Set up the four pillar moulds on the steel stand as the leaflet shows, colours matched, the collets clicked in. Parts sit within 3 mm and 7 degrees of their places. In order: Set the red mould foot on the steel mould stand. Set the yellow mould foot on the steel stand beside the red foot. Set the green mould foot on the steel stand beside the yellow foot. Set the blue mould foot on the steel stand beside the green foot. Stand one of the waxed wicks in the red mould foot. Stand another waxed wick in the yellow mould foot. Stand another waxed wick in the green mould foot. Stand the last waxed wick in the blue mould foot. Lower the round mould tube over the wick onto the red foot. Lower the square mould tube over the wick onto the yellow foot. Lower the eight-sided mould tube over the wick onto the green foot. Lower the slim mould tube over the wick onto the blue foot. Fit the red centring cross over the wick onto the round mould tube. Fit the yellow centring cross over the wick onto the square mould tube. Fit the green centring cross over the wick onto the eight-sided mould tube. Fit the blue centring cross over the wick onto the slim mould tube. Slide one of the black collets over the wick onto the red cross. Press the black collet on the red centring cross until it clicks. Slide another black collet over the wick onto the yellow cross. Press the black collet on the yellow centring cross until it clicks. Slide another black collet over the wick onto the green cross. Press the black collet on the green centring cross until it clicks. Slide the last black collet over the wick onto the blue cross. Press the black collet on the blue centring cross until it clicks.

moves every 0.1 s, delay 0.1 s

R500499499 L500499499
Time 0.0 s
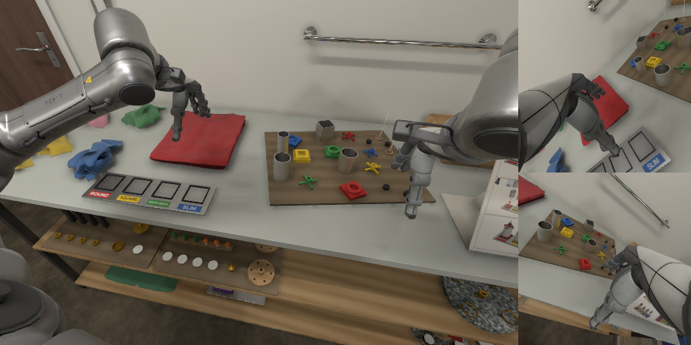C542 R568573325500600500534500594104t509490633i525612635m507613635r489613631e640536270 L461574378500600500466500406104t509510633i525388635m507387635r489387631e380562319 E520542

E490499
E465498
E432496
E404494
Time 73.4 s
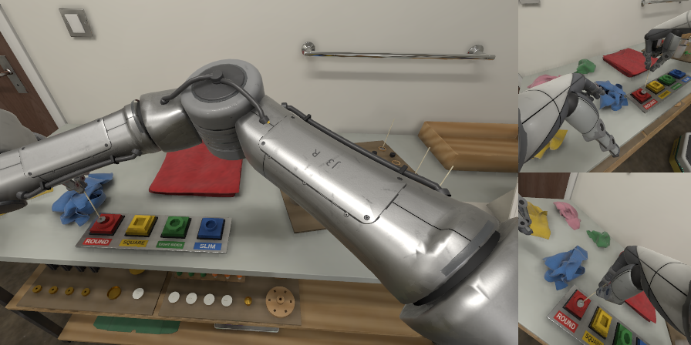C540 R401591349500600506491494599000t517540634i518556636m507547576r490544568e494532321 L347594336548587485470500405104t509510633i525388635m507387635r489387631e355572246 E485540

hold
R502502501
R502504504
R501506504
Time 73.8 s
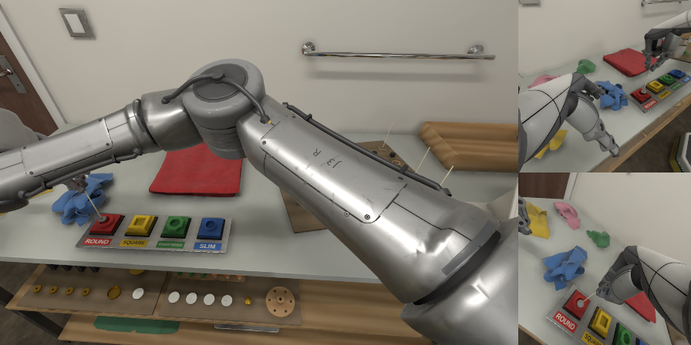C540 R401591350500600506491494599000t517540634i518556636m507547576r490544568e494532322 L347594336548587486470500405104t509510633i525388635m507387635r489387631e355572246 E485540

R501507501
R502507499
R502506499
hold
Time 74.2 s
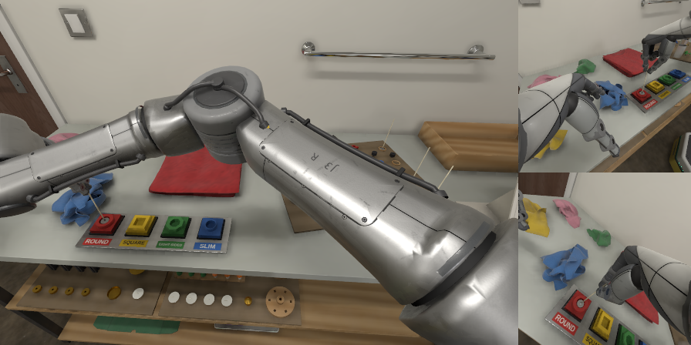C540 R401594351500600506491494599000t517540634i518556636m507547576r490544568e494535322 L347594336548587485470500405104t509510633i525388635m507387635r489387631e355572246 E485540

hold
hold
Rt500502500i500499500
Rt500501500i500501500
Rt500499500
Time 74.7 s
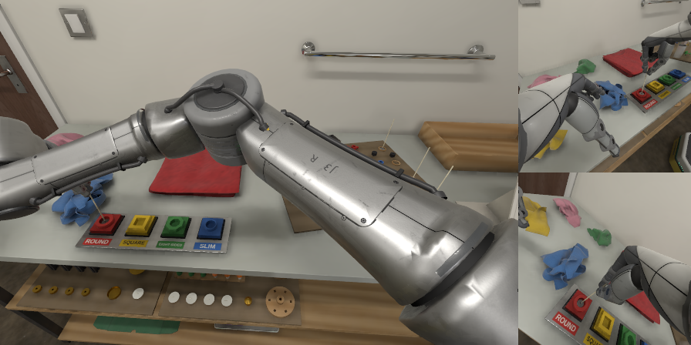C540 R401596351500600506491494599000t517540634i518556636m507547576r490544568e494535322 L347594336548587485470500405104t509510633i525388635m507387635r489387631e355572246 E485540

hold
Rt500499499i500503500
Ri499504501
Rt500496499i499509500
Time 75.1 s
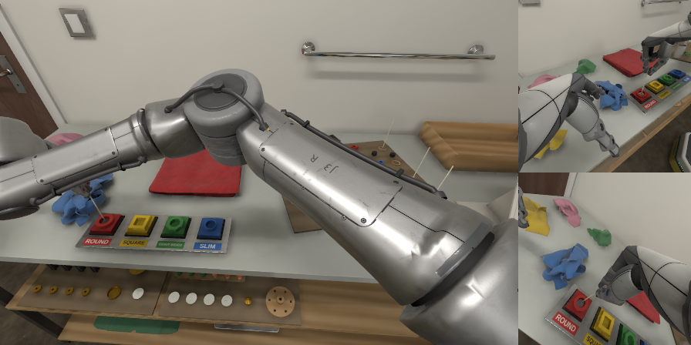C540 R401595351500600506491494599000t516538634i518555635m507547576r490544568e494535322 L347594336548587485470500405104t509510633i525388635m507387635r489387631e355572246 E485540

Rt499492500i498518499m500500502r500499502
Rt498491500i498515498m500500503r500499503
Rt499495501i499508500
Rt500499500m500500502
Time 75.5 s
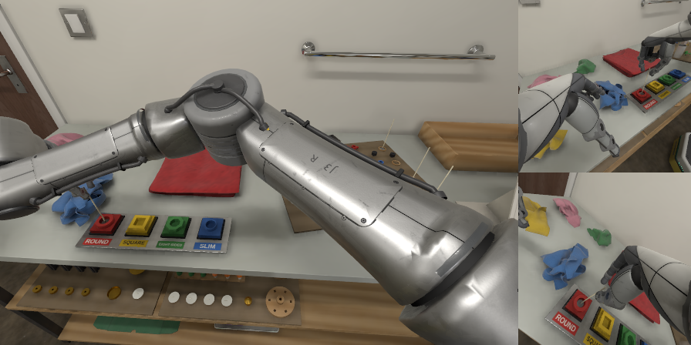C540 R401595351500600506491494599011t515531634i517569635m507547578r490544569e494535322 L347594336548587485470500405104t509510633i525388635m507387635r489387631e355572246 E485540

Rt500502500i500499501r500500501
hold
Ri500499500m500500501
R501496499t500501500
R501489499
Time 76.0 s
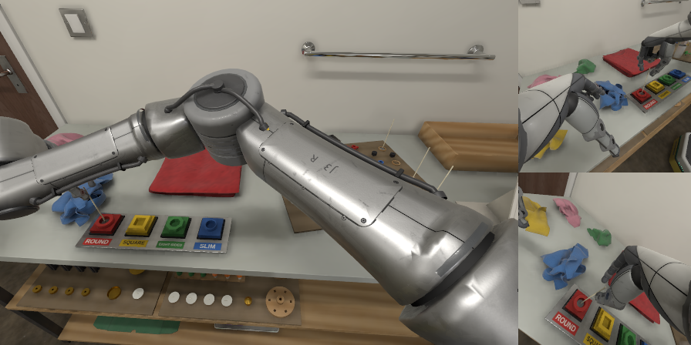C540 R401595351500600506491494599012t515531634i516570636m507547580r490543571e494535322 L347594336548587485470500405104t509510633i525388635m507387635r489387631e355572246 E485540

R506486500
R515490502e509492507
R527494505e521490515
R540496507
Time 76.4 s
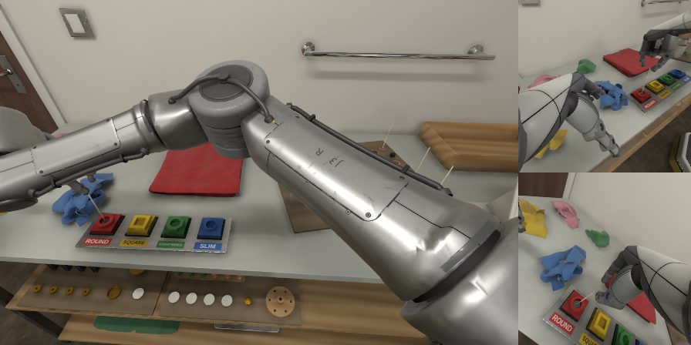C540 R404592351499600507491493599011t515531634i516570636m507547580r490543571e497532324 L348594336548587486470500405104t509510633i525388635m507387635r489387631e355572246 E485540

R550497509
R555498510
R556498510e547494522
R556499510e549494519
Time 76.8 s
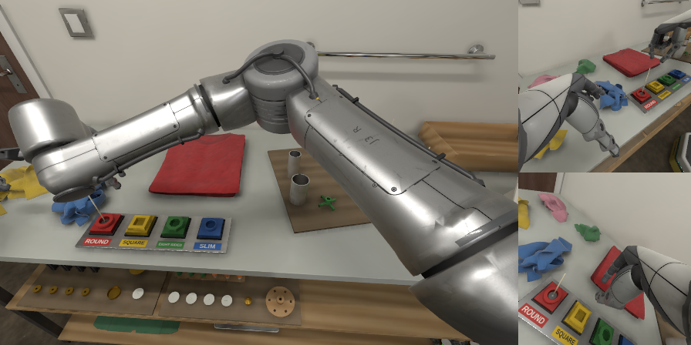C540 R423590355499600507491493599011t515532634i516570636m507547580r490543571e515529335 L347594336548587485470500405104t509510633i525388635m507387635r489387631e355572246 E485540

R556499510499501499500e549496516
R556499511e550497513
R557499511e551498510
R556499510e551499507
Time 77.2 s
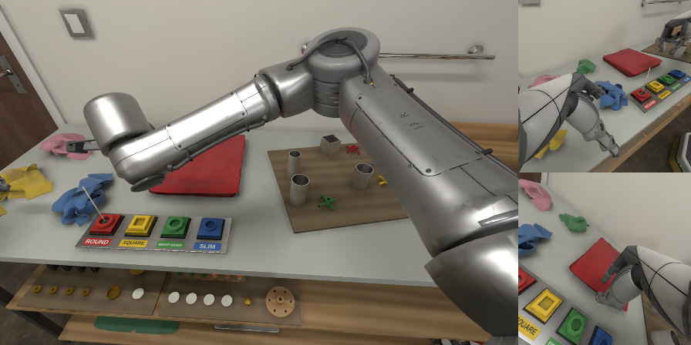C540 R446590360499600507492493599011t515532634i516570636m507547580r490543571e537526342 L347594336548587486470500404104t509510633i525388635m507387635r489387631e355572246 E485540

R556499510e552499504
R556499510e551497500
R556499510500501499500
R556499510
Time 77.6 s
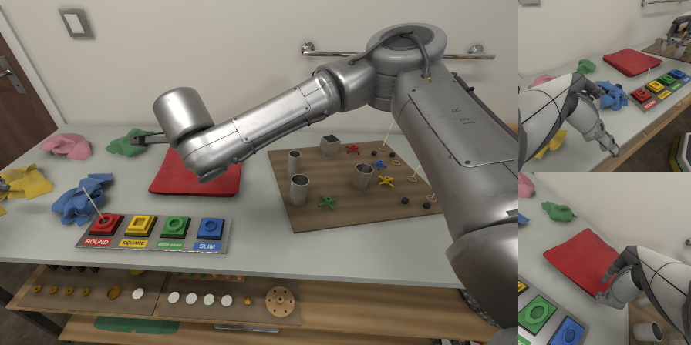C540 R469590364499600507492493599011t515532634i516570636m507547580r490543571e561525344 L347594336548587486470500405104t509510633i525388635m507387635r489387631e354572246 E485540

R556499511
R555499511e552498487
R555499510499501500500
R555498510
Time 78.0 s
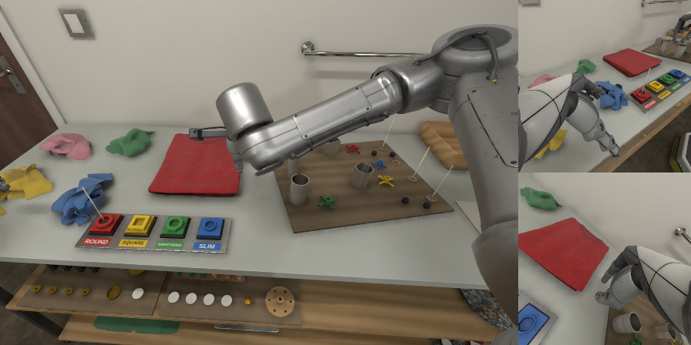C540 R493590369499600507492493599011t515532634i516570636m507547580r490543571e584524339 L347594336548587486470500404104t509510633i525388635m507387635r489387631e354572246 E485540

R555499510
R556499510e545500475
R556500510e543497472
R555499510500501500500e541498470
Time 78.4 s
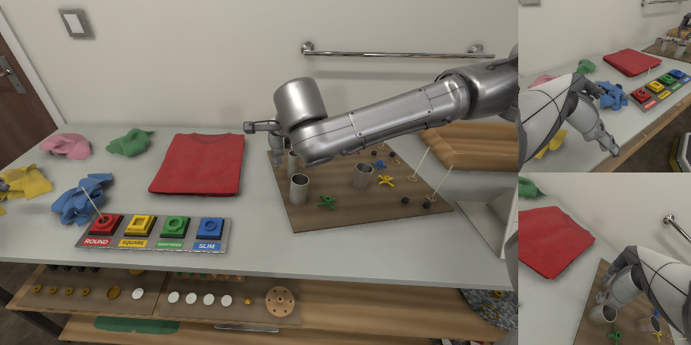C540 R516590374499600506493494600011t515532634i516570636m507547580r490543571e606524329 L347594336548587486470500405104t509510633i525388635m507387635r489387631e354572246 E485540

R555499510e538498468
R555499510
R555499510
R555499510
